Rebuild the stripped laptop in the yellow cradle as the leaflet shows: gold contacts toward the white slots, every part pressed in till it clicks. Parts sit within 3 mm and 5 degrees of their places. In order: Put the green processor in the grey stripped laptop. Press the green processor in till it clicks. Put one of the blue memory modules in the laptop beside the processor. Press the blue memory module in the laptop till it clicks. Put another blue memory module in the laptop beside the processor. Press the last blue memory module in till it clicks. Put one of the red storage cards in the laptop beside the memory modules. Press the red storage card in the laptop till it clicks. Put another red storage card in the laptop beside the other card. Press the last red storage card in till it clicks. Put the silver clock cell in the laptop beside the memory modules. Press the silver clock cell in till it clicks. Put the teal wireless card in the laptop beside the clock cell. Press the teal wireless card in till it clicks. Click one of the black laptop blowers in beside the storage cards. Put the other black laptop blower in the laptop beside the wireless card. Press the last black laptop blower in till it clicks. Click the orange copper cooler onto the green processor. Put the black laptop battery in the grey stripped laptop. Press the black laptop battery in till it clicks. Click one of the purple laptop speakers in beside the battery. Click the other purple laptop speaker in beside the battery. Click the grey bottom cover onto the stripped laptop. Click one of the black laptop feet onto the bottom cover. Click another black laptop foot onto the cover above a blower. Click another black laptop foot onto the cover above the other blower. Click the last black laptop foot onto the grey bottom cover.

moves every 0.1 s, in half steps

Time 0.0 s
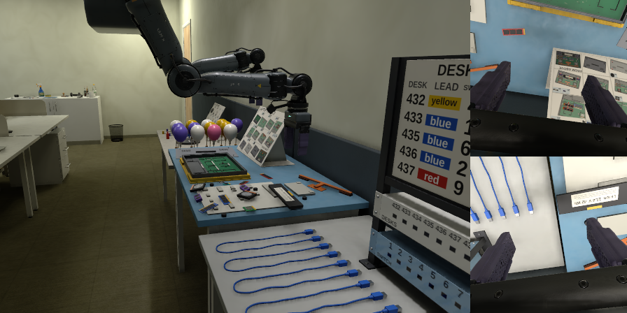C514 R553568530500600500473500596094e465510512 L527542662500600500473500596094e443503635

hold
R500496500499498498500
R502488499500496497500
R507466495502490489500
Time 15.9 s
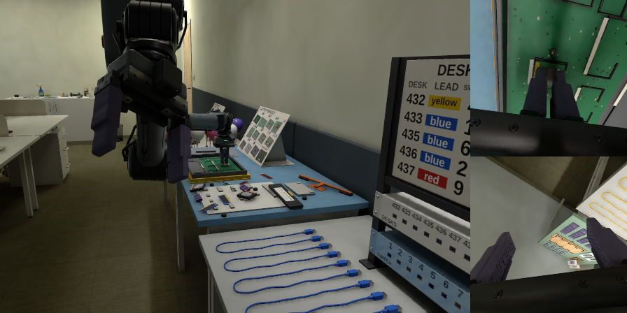C514 R477528344508574433561549562094e454552442 L491616665500600500404500473005e437552593

hold
hold
L500502500
L500506500
L500508500
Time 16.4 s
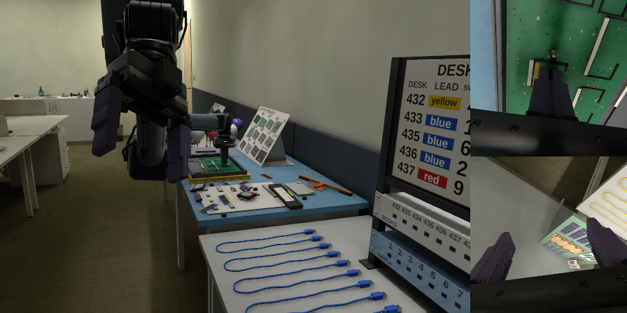C514 R477528344508574433561549562094e454552442 L490617665500600500404500473004e437552593

L500512500
L500514500
L500516500
L500518500
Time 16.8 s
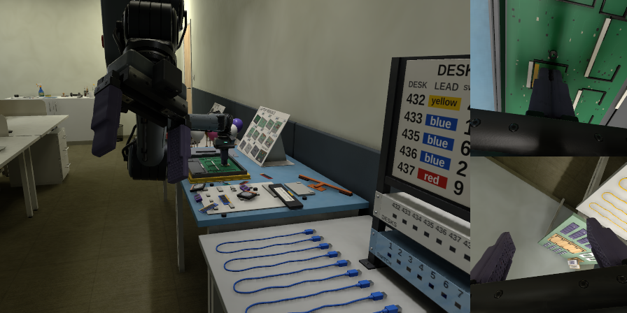C514 R477528344508574433561549562094e454552442 L490618664500600500404500473004e437552592

L500518500500500500500
hold
hold
L499500498
L501480494500500500538
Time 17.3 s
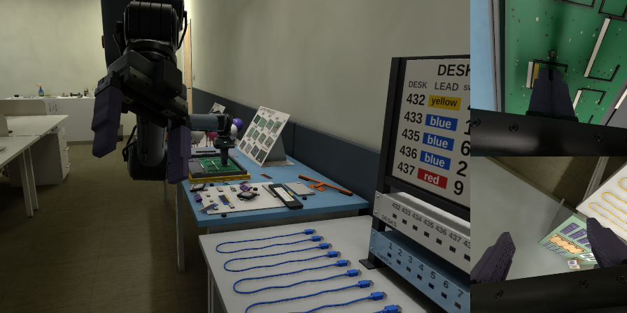C514 R477528344508574433561549562094e454552442 L490617664500600500404499473004e437552593

L500458480
L502448462
L502464430502498499500
L505484403502496499500
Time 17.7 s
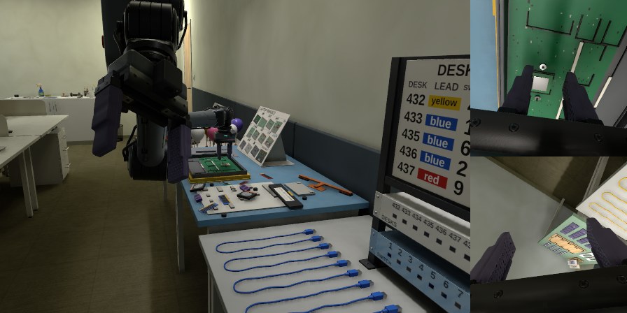C514 R477528344508574433561549562094e454552442 L491608653500600501404500472042e431553588

L505496386500496500500
L504498382
L504500382498498501500e445498458
L506502380497496500500e447496467
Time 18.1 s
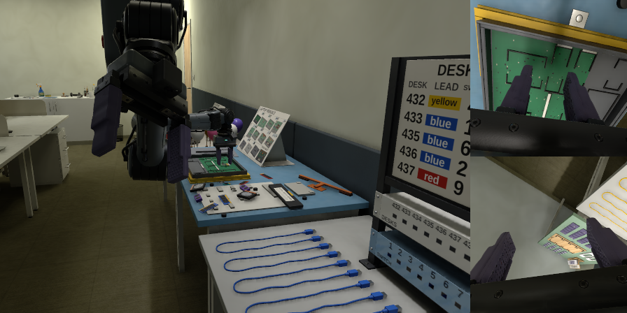C514 R477528344508574433561549562094e454552442 L492608627500600501405500470042e418554579

L506502380499496498500e448492483
L506500380500496500500e450492499
L506500380e458492510
L506500380497498500500e470494519
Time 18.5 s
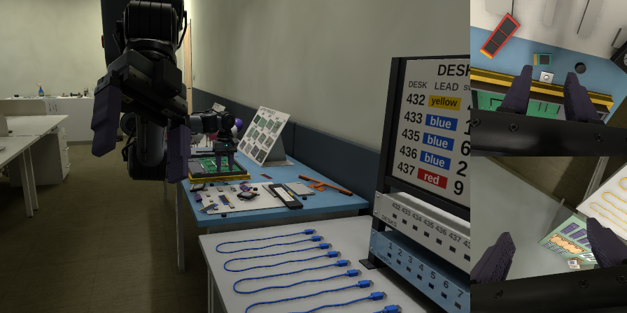C514 R477528344508574433561549562094e454552442 L493608600500600501405500468042e407552579

L507500382497496500500e483494527
L507500382500496500500e494498536
L507500382503496500500
L506500380506496501500
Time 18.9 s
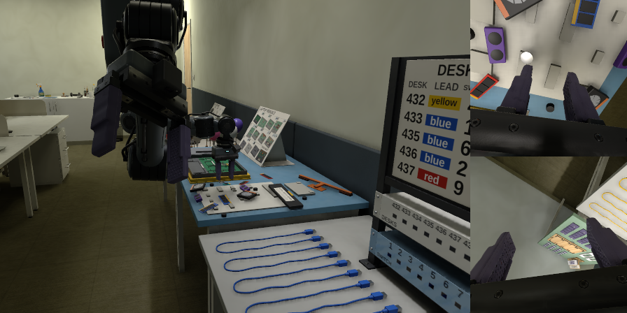C514 R477528344508574433561549562094e454552442 L494608574500600502406501465042e406551588

L508500384510498503500
L507502392515498504500
L505508418515498504500
L503516446511498502500
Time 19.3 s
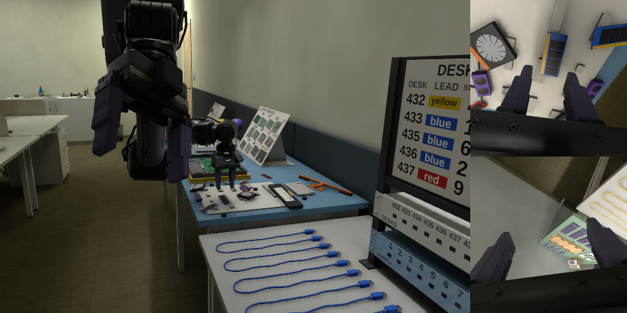C514 R477528344508574433561549562094e454552442 L494609553497599513407502464042e423552598

L503516470506498501500
L502512489
L502508499
hold
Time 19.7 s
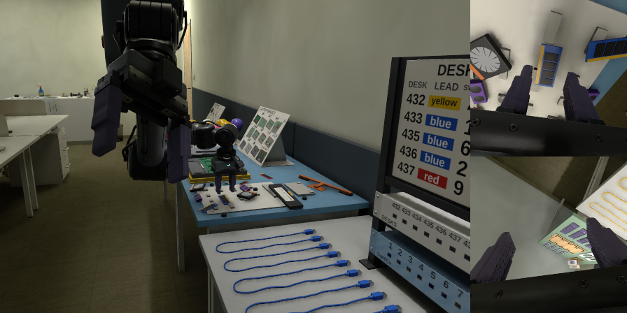C514 R477528344508574433561549562094e454552442 L494612550497599514407503463042e426552597

hold
hold
hold
L500504500
L501512502
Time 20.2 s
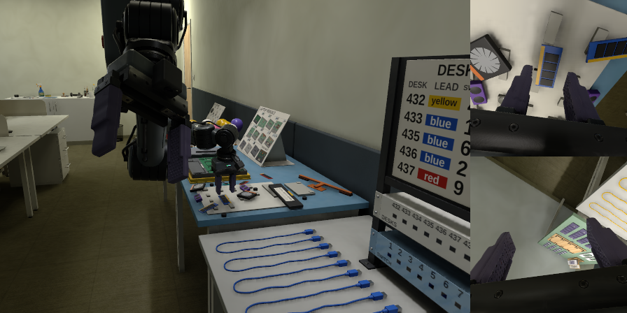C514 R477528344508574433561549562094e454552442 L494612550497599514407503463042e426552596

L501522504501500502500
L499528506
L499530506
L498526504
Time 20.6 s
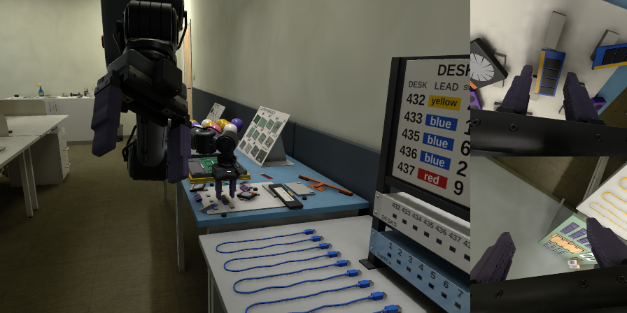C514 R477528344508574433561549562094e454552442 L494618551496599515407502463042e425553594

L500516503
L501508502
hold
hold
L500500500500500500483
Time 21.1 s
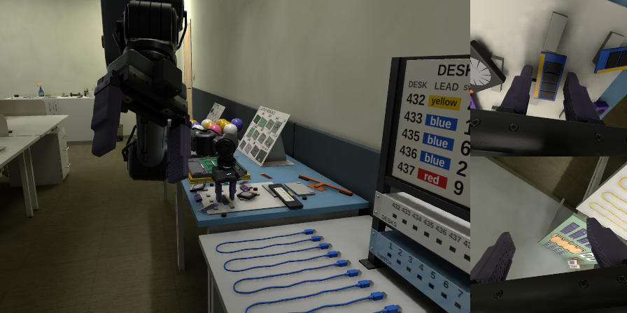C514 R477528344508574433561549562094e454552442 L494620552496599515407502463042e424553593

hold
hold
hold
hold
hold
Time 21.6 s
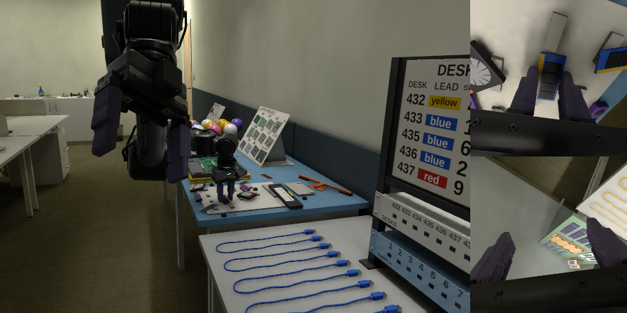C514 R477528344508574433561549562094e454552442 L494620552496599515407502463029e424553593

hold
L500500500500500500494
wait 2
L497490507497500500500
L497478520494500499500
L492458547489502498500
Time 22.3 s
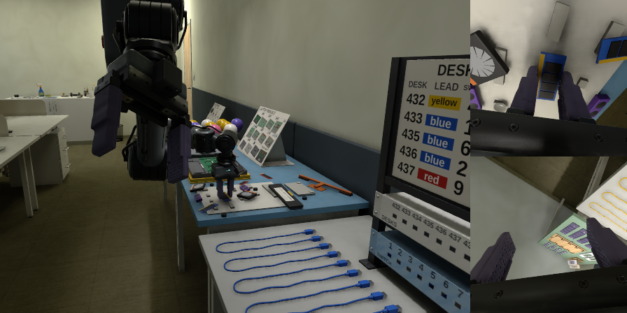C514 R477528344508574433561549562094e454552442 L494617555497599511407501463029e422553594

L487444575485502496500
L480454600485504496500
L479472616488504497500
L478486621493504497500
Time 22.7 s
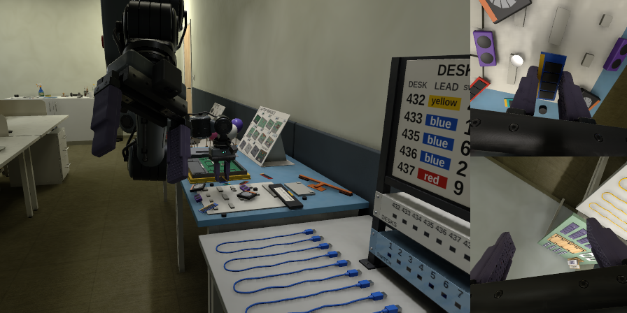C514 R477528344508574433561549562094e454552442 L490608577500600500406500466029e403551588

L478496624497504500500
L478500624501504502500
L477502622503504500500
L478502624503504500500
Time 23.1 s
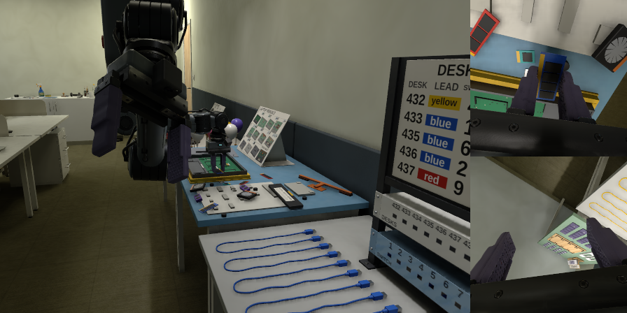C514 R477528344508574433561549562094e454552442 L485608604500600500405500469029e400550576

L478502624500504500500
L480500623500504500500
L480500620503504500500
L480500620504504502500
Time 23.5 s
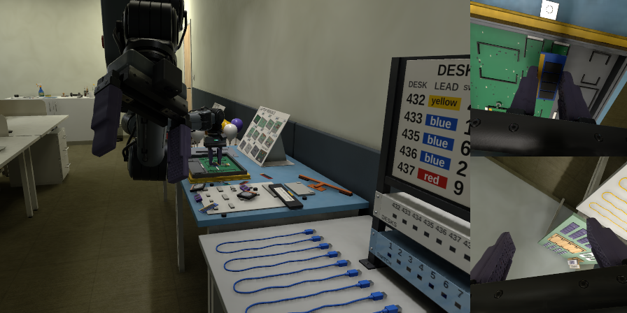C514 R477528344508574433561549562094e454552442 L480608631500600500404500471029e411553572

L481502612501504502500
L487510588
L491520560500502500500
L495522531
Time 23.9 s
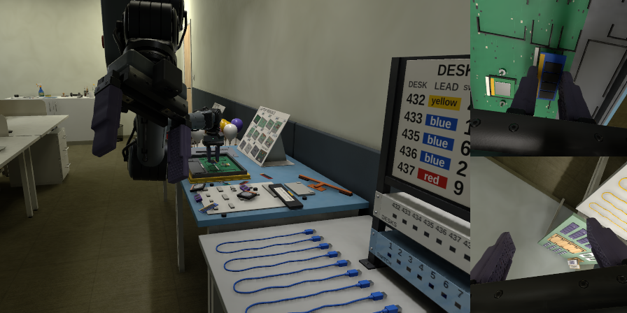C514 R477528344508574433561549562094e454552442 L478610648500600500404500473029e421554578

L498516511
hold
hold
hold
L500504500
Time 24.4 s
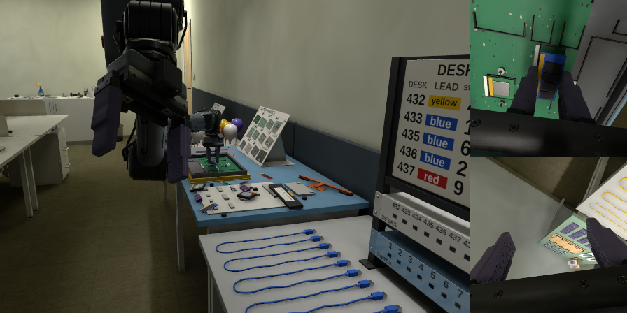C514 R477528344508574433561549562094e454552442 L477612649500600500404500473029e422554578

L500506500
L502510499
L502514499
L500518500
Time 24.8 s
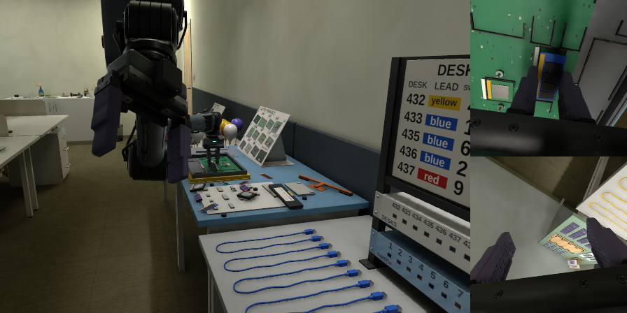C514 R477528344508574433561549562094e454552442 L478614649499600500404500473029e423554578

L500516500
L500514500
L500512500
L500508500
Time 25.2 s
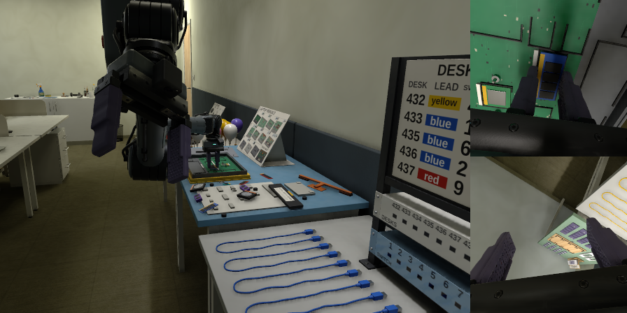C514 R477528344508574433561549562094e454552442 L478617649499600500404500473029e424554578

L501504502502498499510
L500500500500498500506
L500500500500500500500
hold
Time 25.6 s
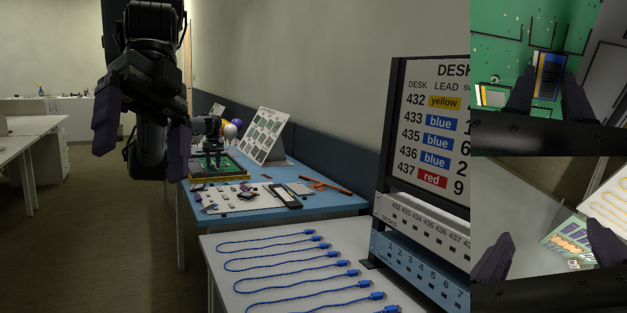C514 R477528344508574433561549562094e454552442 L478618649500600500404500473039e424554577

hold
L499494498
L499488498
L500492500
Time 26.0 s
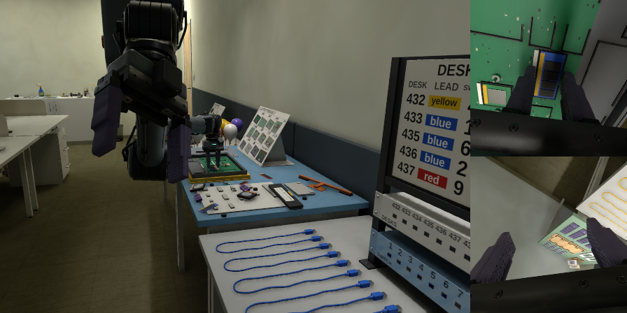C514 R477528344508574433561549562094e454552442 L477616649500600501404500473035e423554577

hold
hold
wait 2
L500500503
hold
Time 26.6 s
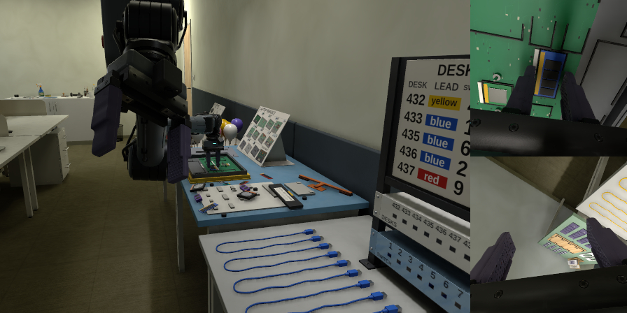C514 R477528344508574433561549562094e454552442 L478616649500600501404500473035e423554577

hold
hold
L500500500500500500472
hold
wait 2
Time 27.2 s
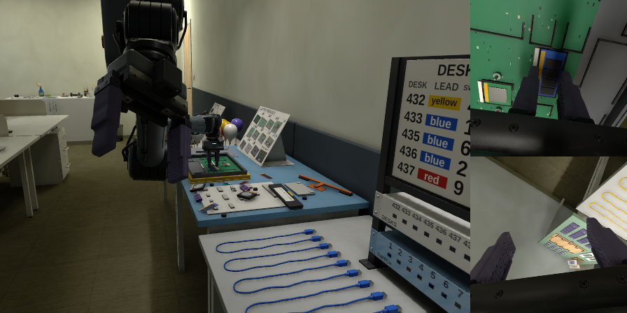C514 R477528344508574433561549562094e454552442 L478616649500600501404500473019e423554578

hold
hold
hold
L499504498
L497508500
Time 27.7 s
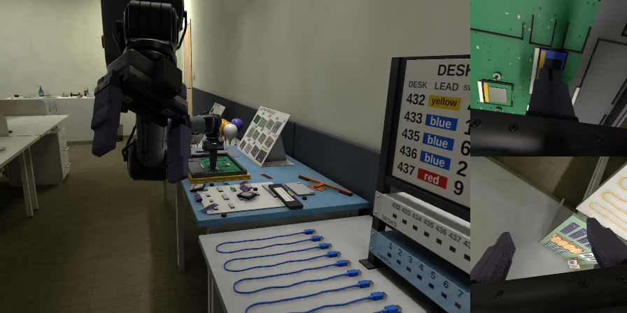C514 R477528344508574433561549562094e454552442 L477616649500600501404500473004e423554577

L497514500
L500516500499500498500
L499518498
L499520498
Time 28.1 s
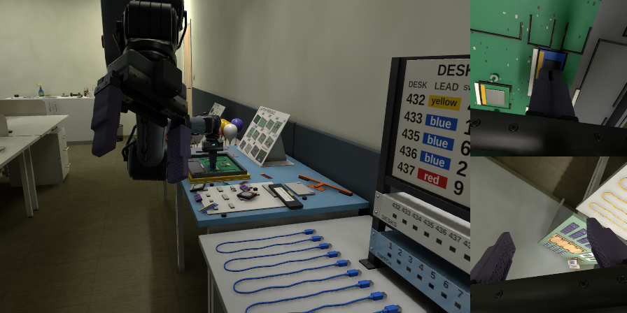C514 R477528344508574433561549562094e454552442 L477618649501600500404501473004e424554577

hold
hold
L500500500
L500480500500500500538
L501456494500502500500
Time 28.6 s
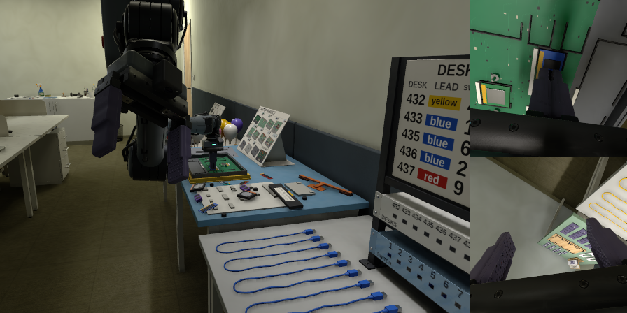C514 R477528344508574433561549562094e454552442 L477616649500600500404500473004e424554577

L501446484502506499500
L502464454500514497500
L501486423499524498500
L503496394498532501500
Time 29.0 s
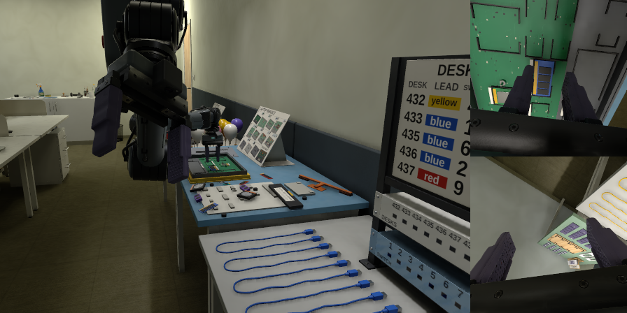C514 R477528344508574433561549562094e454552442 L478608640501600500401501484042e417554572

L504498382501536502500
L505500376501538502500
L504502374498540501500e430478481
L507502375498540501500e434478498
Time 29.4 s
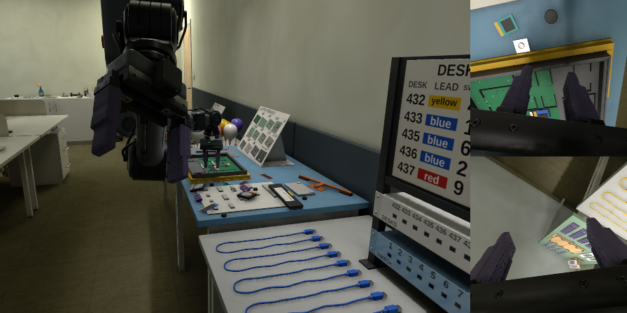C514 R477528344508574433561549562094e454552442 L478608613500600500401500512042e400550567

L507500375500538500500e439482521
L507500375499538498500e450486543
L507500375499540498500e467490558
L507500375497540500500e489496567
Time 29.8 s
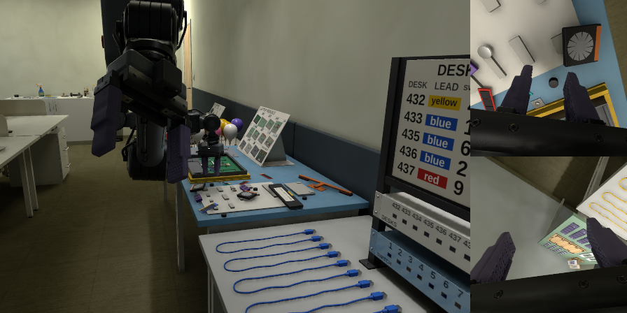C514 R477528344508574433561549562094e454552442 L479608585500600501409500541042e389546577

L505500373497540500500e513502570
L505500373499540498500e532508566
L507500375501540494500e549512558
L508502377500538490500e565514557
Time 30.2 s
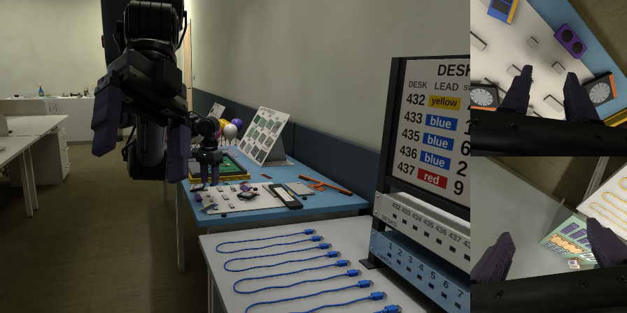C514 R477528344508574433561549562094e454552442 L480608557502600501425501566042e396548593

L506502385500536486500e580512553
L504510409500528486500e577508543
L504518436501520487500e564504528
L503520466500512493500
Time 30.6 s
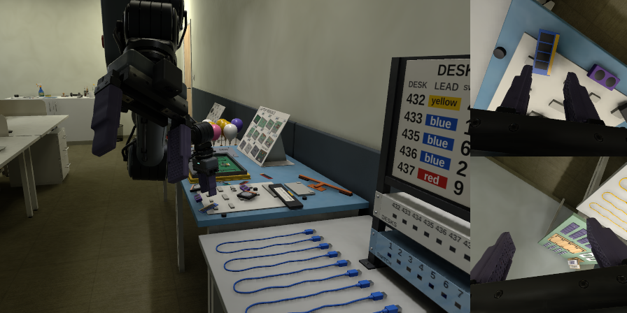C514 R477528344508574433561549562094e454552442 L480610536513599500442507581042e413550604

L502516489
L500510497500500500500
hold
hold
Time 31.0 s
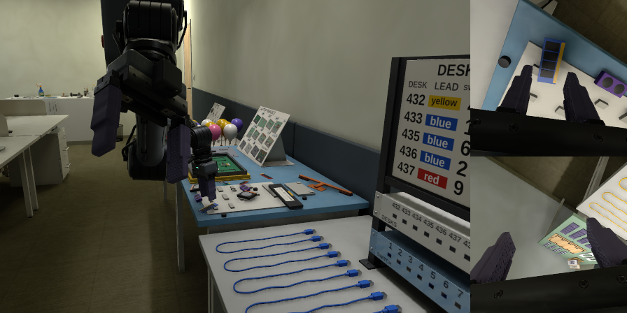C514 R477528344508574433561549562094e454552442 L481612535513599500443508582042e415550604

hold
L499504498500500497500
L496512498504500495500
L498524501505500494500
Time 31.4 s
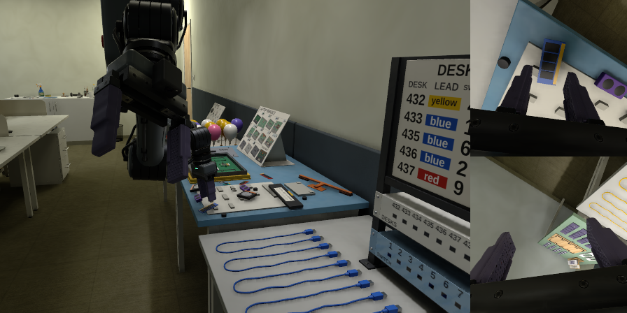C514 R477528344508574433561549562094e454552442 L480613534515599501443508582042e419549606

L500530500504500495500
L503530500503500498500
L503526500
L503516500
